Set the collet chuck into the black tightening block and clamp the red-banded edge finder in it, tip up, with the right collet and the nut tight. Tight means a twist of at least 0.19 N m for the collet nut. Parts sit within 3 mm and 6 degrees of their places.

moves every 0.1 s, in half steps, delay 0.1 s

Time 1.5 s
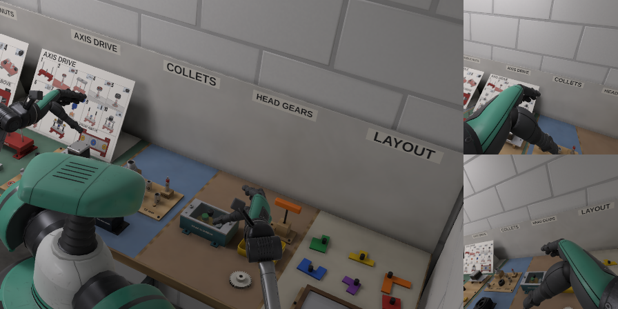C534 R520710499443552564560474575096t515488623i521606624m504606625r487607622l472604602e539732375 L414702578578556529512533406096t515512623i521394624m504394625r487393622l472396602e352761518

hold
R500494500 L499496498
R497484499e497494503 L499486498e509494511
R497470497e494482502 L497472499e515484515
R497460497e492468501 L497458499502500499500e515470513
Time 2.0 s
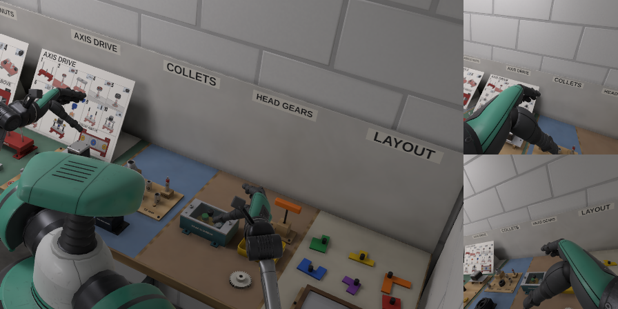C534 R520708499443552564560474575096t515488623i521606624m504606625r487607622l472604602e540731375 L414700578578556529512533406096t515512623i521394624m504394625r487393622l472396602e352760519

R499452498e493462503 L497452497e511462515
R500444500502500499500e495460509 L498442496e508452523
R500448500e494460507 L500448500e507454517
R500454500e493460503 L501454502e507456510
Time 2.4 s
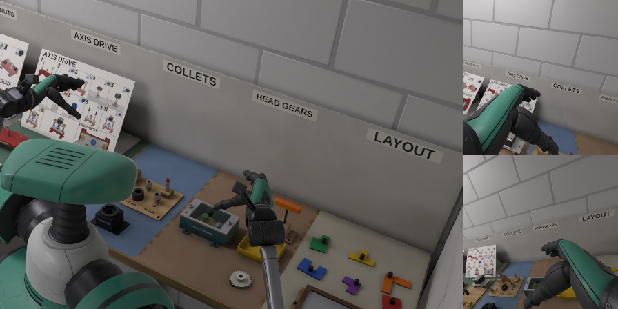C534 R519697499444552564560473575096t515488623i521606624m504606625r487607622l472604602e538724376 L413689577578555530512534407096t515512623i521394624m504394625r487393622l472396602e355752523

R500456500e493458503 L499456503e505458507
R500460500e494460501 L500458500e506460504
R500460500e494460501 L500460500e505462502
R502458499e494460502 L500458500e506462504
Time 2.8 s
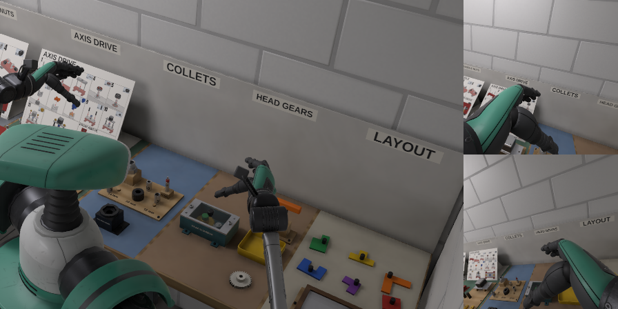C534 R519688499444552564560473575096t515488623i521606624m504606625r487607622l472604602e537716377 L413680577578555530512534407096t515512623i521394624m504394625r487393622l472396602e356743525

R503458501e494460502 L500458500e507460506
R501460502e494460502 L500458500e507460506
R500462500498500501500e494460502 L503460501e508462503
R500460500e494460502 L501460502e508462503
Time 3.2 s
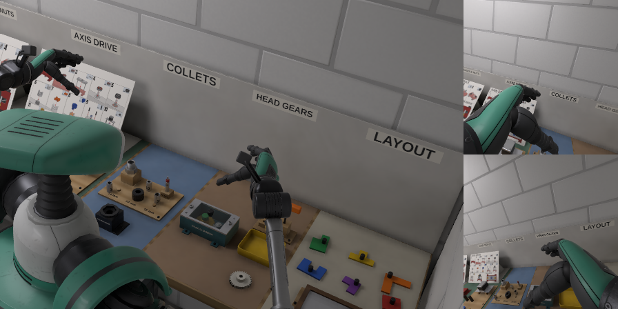C534 R520680499444552564560473575096t515488623i521606624m504606625r487607622l472604602e535707377 L414671577578555530512534407096t515512623i521394624m504394625r487393622l472396602e357735526

R502460499e494460501 L500460500e511462504
R503462501e494462501 L500460500e511462506
R501462502e494462501 L503462501e516464506
R501468502e493464499 L503468501498500501500e518470501
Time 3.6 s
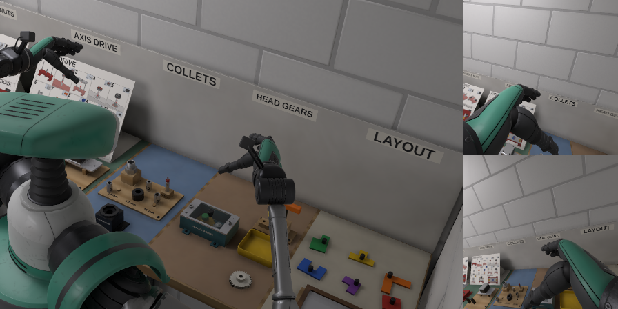C534 R520671499443552564560474575096t515488623i521606624m504606625r487607622l472604602e534699377 L414662578578555530512534407096t515512623i521394624m504394625r487393622l472396602e359727527

R500480500e494474496 L500480500e521482498
R502494499 Le518496501
L500500500
hold
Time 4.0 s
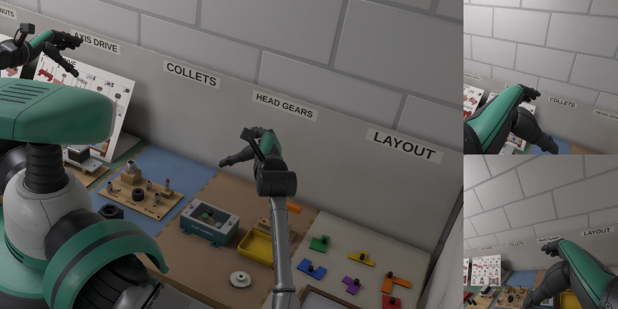C534 R520668499444553564560473575096t515488623i521606624m504606625r487607622l472604602e533694377 L414659578578556529512533406096t515512623i521394624m504394625r487393622l472396602e363723527

hold
hold
B498500500
B489500500
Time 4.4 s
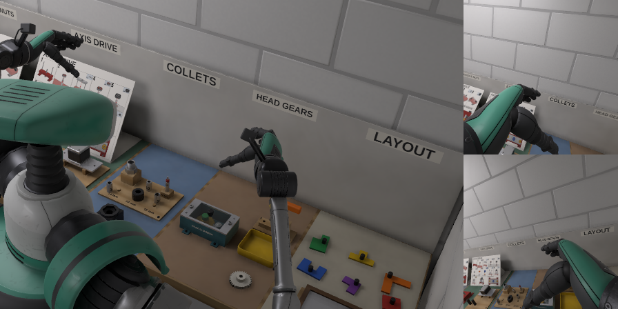C534 R520668499444553564560474575096t515488623i521606624m504606625r487607622l472604602e533694377 L414659578578556529511533406096t515512623i521394624m504394625r487393622l472396602e363723527

B474500500
B459500500
B452500500
B455500499
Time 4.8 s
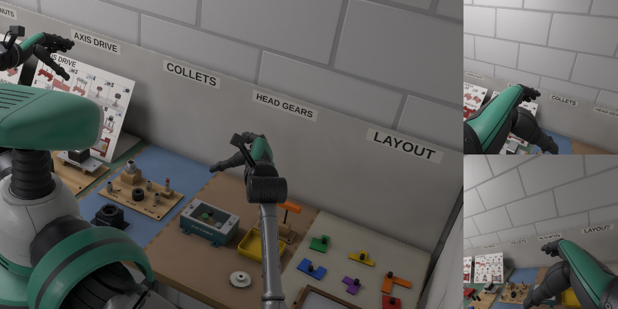C534 R512669493443552563560474576096t515488623i521606624m504606625r487607622l472604602e526694371 L406660572577556529511533406096t515512623i521394624m504394625r487393622l472396602e356723522

B468500499
B486500500
hold
hold
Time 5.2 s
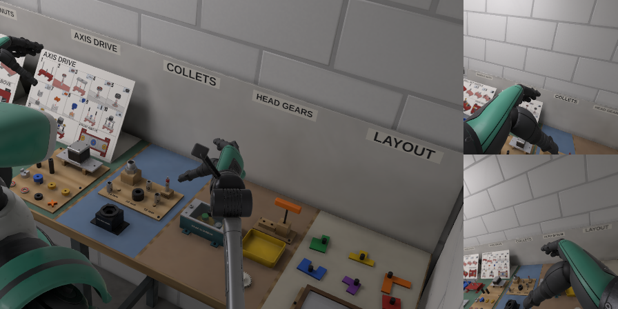C534 R499667483444553564560472575096t515488623i521606624m504606625r487607622l472604602e515694362 L393658561578555530512533407096t515512623i521394624m504394625r487393622l472396602e345723513

hold
hold
R484490487
hold
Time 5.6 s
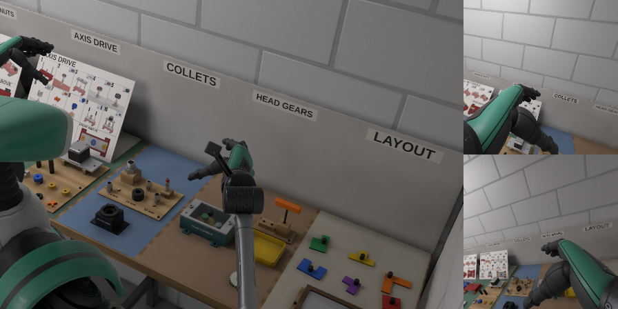C534 R503668486443552564560474575096t515488623i521606624m504606625r487607622l472604602e516694363 L397659564578556529511533406096t515512623i521394624m504394625r487393622l472396602e346723514

hold
hold
hold
hold
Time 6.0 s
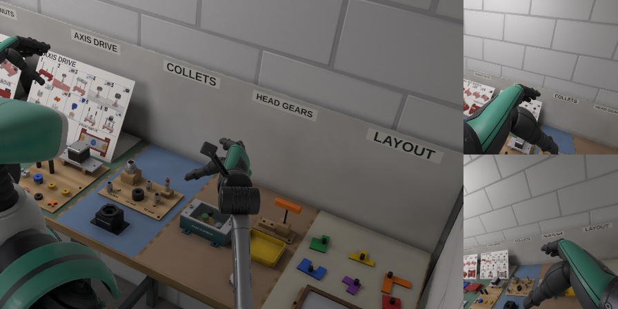C534 R502668485444553564560474575096t515488623i521606624m504606625r487607622l472604602e515694363 L397659564578556529511533406096t515512623i521394624m504394625r487393622l472396602e346723513

hold
Li501500500r500508501l500501501
Li502500500m501500500r500538496l502520507
Lm502500500r502563471l505552499
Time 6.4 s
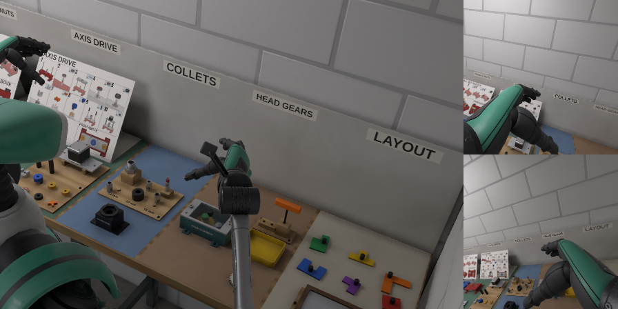C534 R502668485444553564560473575096t515488623i521606624m504606625r487607622l472604602e516694363 L396659563578556529511533406096t515512623i522395624m504394625r487398622l472397603e346723513

Li502500500r502555450l507563472
Lr502529451l505543452
Lr501506471
Ll500500480
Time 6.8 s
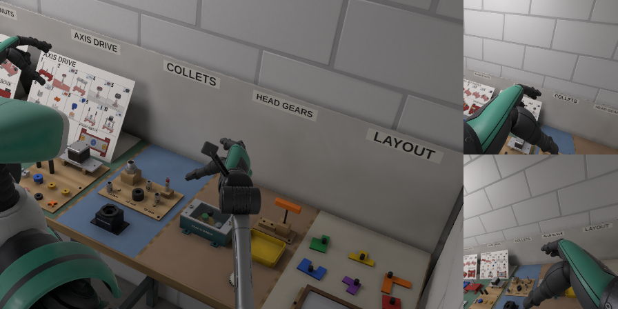C534 R502668485444553564560474575096t515488623i521606624m504606625r487607622l472604602e516694363 L396659564578556529511533406096t515512623i524395624m506394625r489460572l479462571e346723513

Lr501499497
L507504506499500503500t500495501i500508501m500506500l501500498
L516514517498500505500t500489501i500514501m500511500r500500499
L531528532496500511500t500489501i500514501m500512500
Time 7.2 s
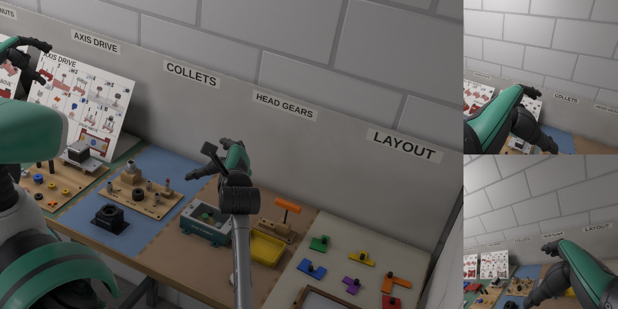C534 R502668485444553564560473575096t515488623i521606624m504606625r487607622l472604602e516694363 L397660564577557529511533406096t515510624i524399625m506397625r490460567l479461560e345723513

L547540547492498517500t500487500i500511500m500512500
L559550560492498521500t500488500i500511500m500512500
L564560566491498524500t500487500i500511500m500512500
L565566565491498526500t500488500i500509500m500512500
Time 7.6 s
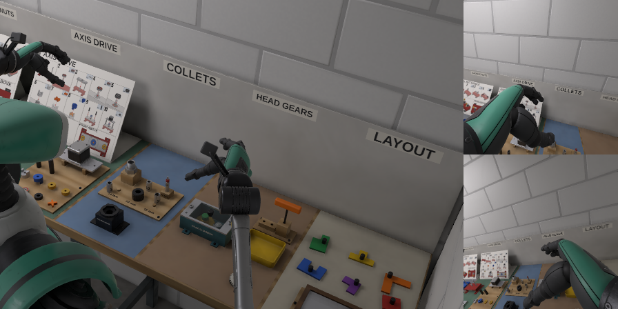C534 R502668485444553564560473575096t515488623i521606624m504606625r487607622l472604602e516694363 L407669575569567526508529405065t515494624i524415626m506413625r490460566l479461560e343720515

L564566566491498526500t500489500i500503500m500504500r500500499l500500499
L562570562491498524500t499500500i500502500m500501500r500499500e486444532
L561572561489498524500t500499500i500501500m501502500
L559576560489498524500t501489499i499508499m500508499r500500499l500500499
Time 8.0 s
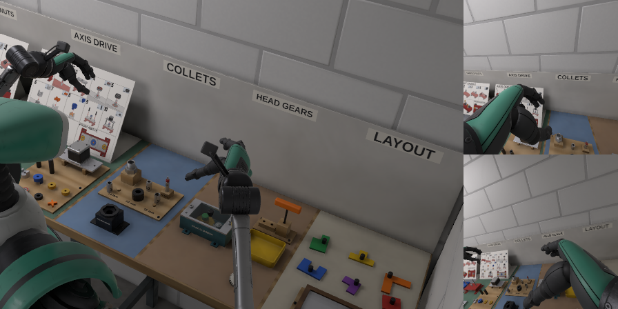C534 R502668485444553564560473575096t515488623i521606624m504606625r487607622l472604602e516694363 L420684588556581521504523403050t515485624i524421626m506419625r490460566l479461559e340711520

L558578558491496526500t500499500i500501500m500502500r500501500l500500501
L549572548494498522500t500493499i500503499m500504499r500500499l501500500
L533554536496498515500t500505500i500497500m500498500r500500501l500500501
L524540525496498511500t500503500i500498500
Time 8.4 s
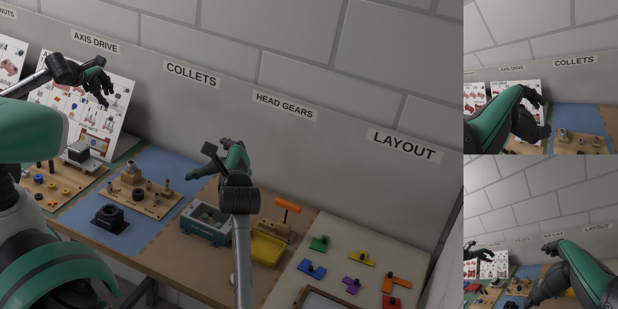C534 R502668485444553564560474575096t515488623i521606624m504606625r487607622l472604602e516694363 L430700598541590516501517401040t515480624i524425625m506424625r490460565l479461559e340696529

L522534521496498511500
L520536522496500511500e509430520
L512538523496498511500e518470516
L512540523495498509500e531522515
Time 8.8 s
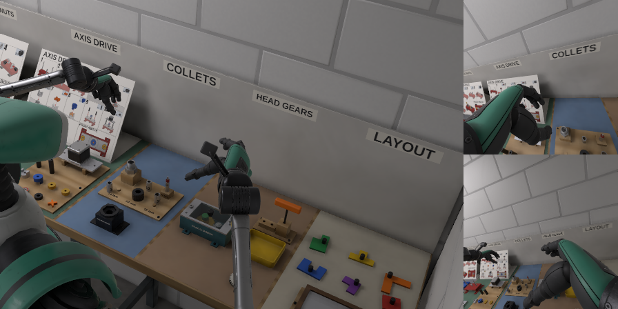C534 R502668485444553564560473575096t515488623i521606624m504606625r487607622l472604602e516694363 L434709602533593513501514401045t515483624i523423625m506423625r490460566l478461560e341682534

L517542519496498511500e541556513
L521544517496500511500e547558512
L521548519495498513500
L524572525493498518500
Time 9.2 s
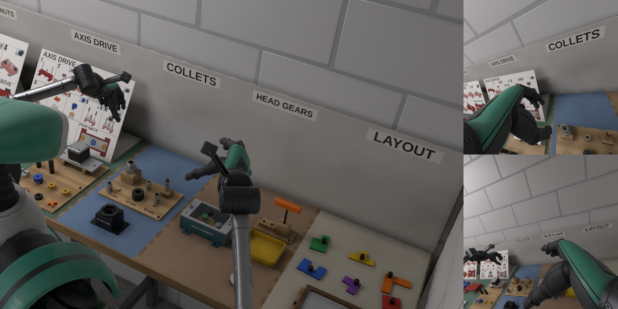C534 R502668485444553564560473575096t515488623i521606624m504606625r487607622l472604602e516694363 L437717607526596510501510401045t515483624i523423625m506423625r490460566l478461560e349690537

L529594527492498521500
L528608525491498524500
L522608521491498524500
L515598513492498523500
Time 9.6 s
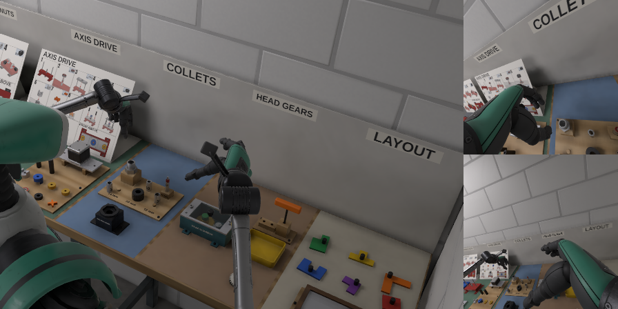C534 R502668485444553564560473575096t515488623i521606624m504606625r487607622l472604602e516694363 L443737611511599504501504400045t515483624i523423625m506423625r490460566l478461560e364701538

L508580508495498518500
L502558504498500510500
L499538503
L498518501
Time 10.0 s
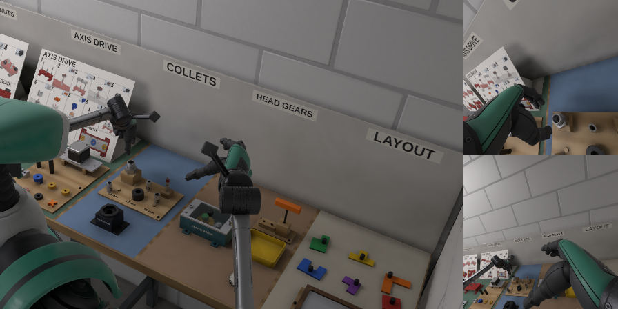C534 R502668485444553564560474575096t515488623i521606624m504606625r487607622l472604602e516694363 L444752613500600500501500400045t515483624i523423625m506423625r490460566l478461560e374706538

L500506500500498500500
hold
hold
L504510498t500496500i500504500m500503500
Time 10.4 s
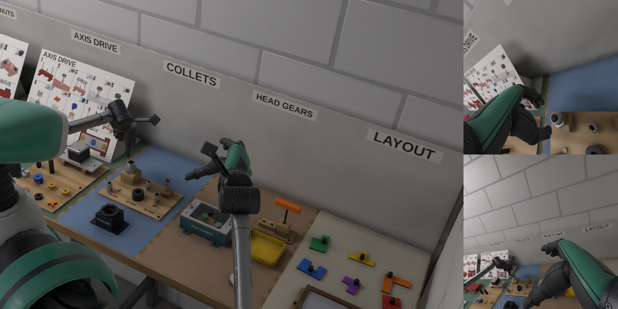C534 R502668485444553564560473575096t515488623i521606624m504606625r487607622l472604602e516694363 L444754613500600500501500400045t515483624i523423625m506423625r490460566l478461560e375707537

L506522498i500505500m500504500
L507534497m500504500
L506538499t500492499i500503500m500503500r500500499l501500499
L504538500t500499500i500501500m500501500r500499500l501500500
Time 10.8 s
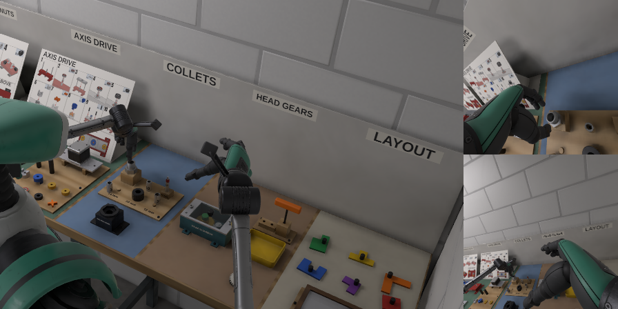C534 R502668485444553564560473575096t515488623i521606624m504606625r487607622l472604602e516694363 L445759612500600500501500400037t515479624i523428625m506427625r490460566l478461560e376708537

L500534500t500494499i500503499m500503499r500500499l500500499
L500530500t500503500i500499500m500500501r500500501l500500501
L500524500
L500516500t500504501m500499501
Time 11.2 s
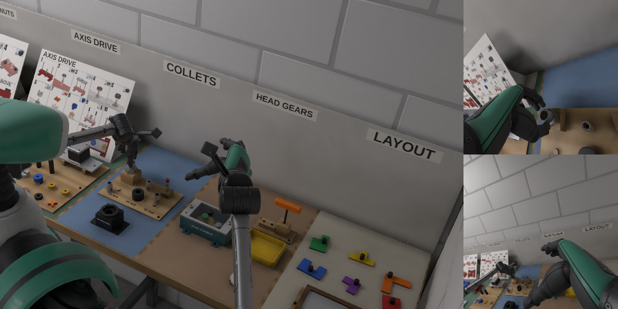C534 R502668485444553564560473575096t515488623i521606624m504606625r487607622l472604602e516694363 L445766613500600500501500400032t515476624i523429625m506428625r490460566l479461560e377711535

L499510498
L499506498
L500502500500502500500r500500499l500500499
hold
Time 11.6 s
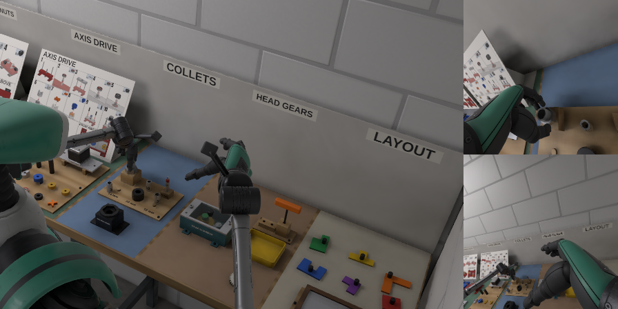C534 R502668485444553564560473575096t515488623i521606624m504606625r487607622l472604602e516694363 L445768612500600500502500400037t515479624i523428625m506428626r490460567l479461560e378712535

hold
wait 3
L499498498
hold
hold
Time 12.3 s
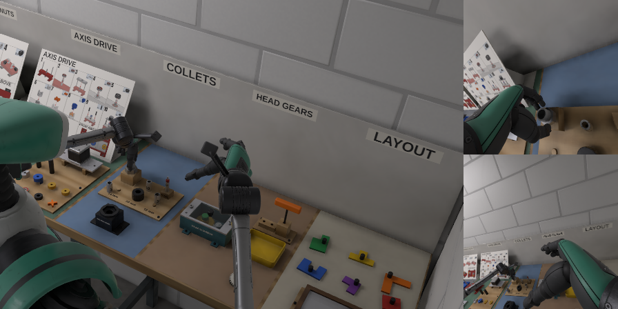C534 R502668485444553564560473575096t515488623i521606624m504606625r487607622l472604602e516694363 L445768612500600500501500400037t515479624i523428625m506428626r490460566l478461559e378711535

hold
Lt500495500i500504500m500505500
hold
Lt500495500i500505500m500506500
Lt500495500i500505500m500506500
Lt500496500i500504500m500501500
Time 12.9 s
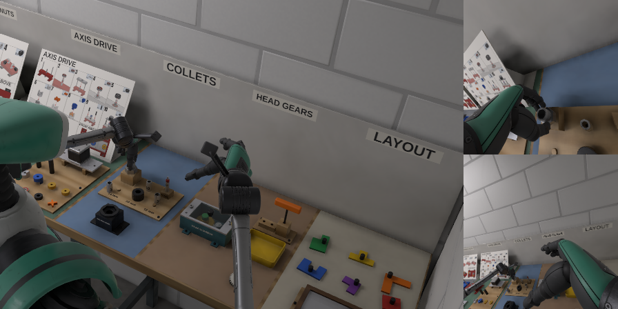C534 R502668485444553564560473575096t515488623i521606624m504606625r487607622l472604602e516694363 L445768612500600500501500400028t515475624i523431625m506432626r490460566l478461559e378711535

Lt500496500i500505500
Lt500498500i500501500m500503499
Lt500494498i500502499m500506498r500500499l500500499
Lt500492497i499504498r500500497l501500497
hold
L500496500t501492498i499505499m500506498r500500497l501499497
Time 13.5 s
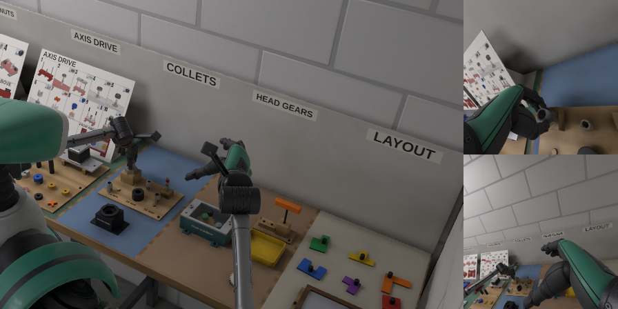C534 R502668485444553564560474575096t515488623i521606624m504606625r487607622l472604602e516694363 L445768612500600500501500400022t515472624i524434625m506435625r490460564l479461558e378711535

L500490500r500500497l501499497
L500482500t501491498e494488507
L499474498r500500497l500500498
L499462498t500489498i500505499r500500497l500500498
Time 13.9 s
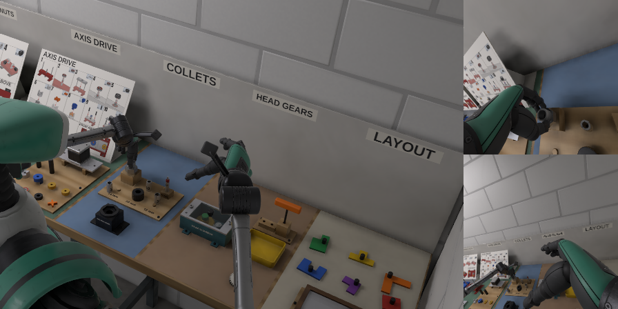C534 R502668485444553564560474575096t515488623i521606624m504606625r487607622l472604602e516694363 L445766613500600500501500400022t516472624i523435625m506435625r490460561l479460554e377711535

L499450498t500488497m500506498l500500498
L497444482r500499498l500499498
L491446449i499506498
L486458417
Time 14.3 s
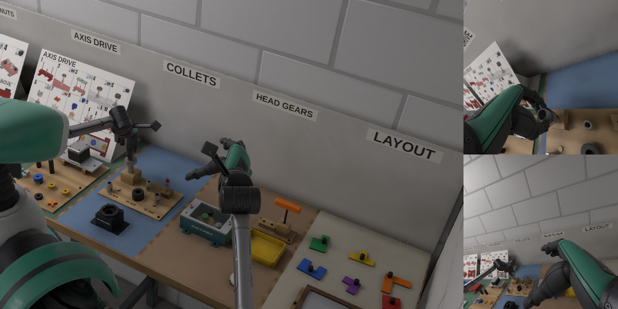C534 R502668485444553564560474575096t515488623i521606624m504606625r487607622l472604602e516694363 L445757610500600500501500400021t515471624i524435625m507435626r491460558l479460552e374708537

L481470397r499499499l500499499
L480482389
L481490386
L481494386t501488497r500499499
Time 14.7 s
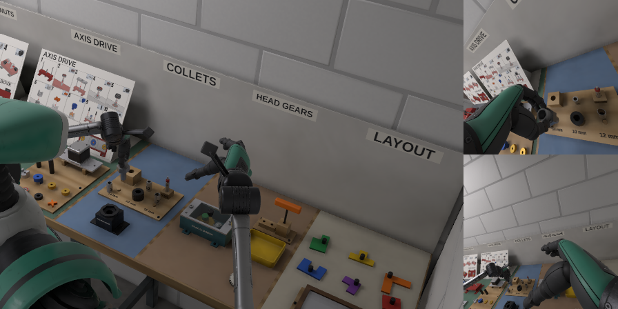C534 R502668485444552564560473575096t515488623i521606624m504606625r487607622l472604602e516694363 L441751589500600501501501400021t515471624i524435625m507435626r490459557l478458551e361706535

L481498386
L482500392e467480495
L484506402e476486495
L486512428e487494495
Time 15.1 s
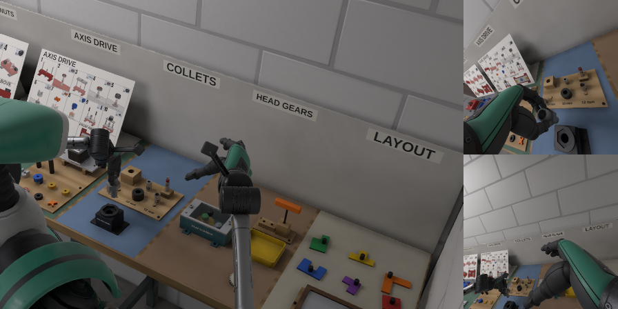C534 R502668485444552564560474575096t515488623i521606624m504606625r487607622l472604602e516694363 L437751567500600501501501400021t515471624i524435625m507435626r490458556l478458551e352702533

L492520457e493504494
L497518484e498506496
L500510496e501504497
hold
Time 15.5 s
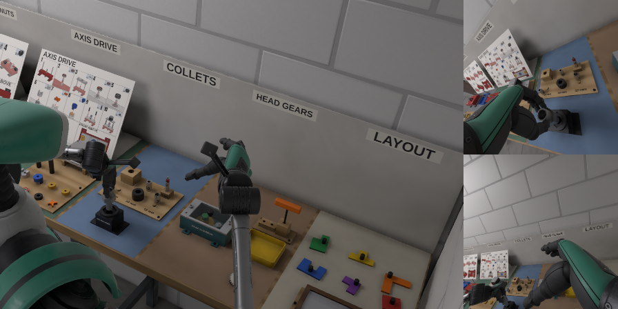C534 R502668485444553564560474575096t515488623i521606624m504606625r487607622l472604602e516694363 L435755559500600500501500400021t515471624i524435625m507435626r490458556l478458551e350702532

hold
L499498498
hold
hold
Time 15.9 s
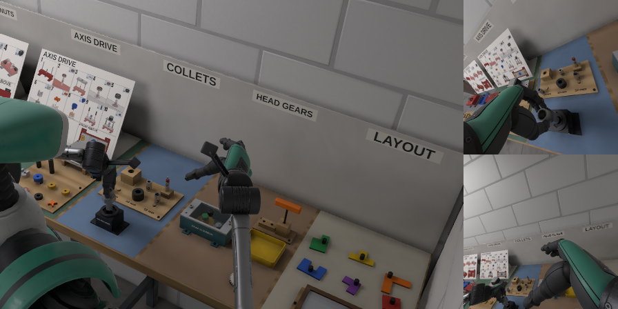C534 R502668485444553564560473575096t515488623i521606624m504606625r487607622l472604602e515694363 L436755559500600500501500400021t515471624i524435625m507435626r490458556l478458551e350702532

L501500502501502502500
L501502502501506502500
L501506502
L500508500
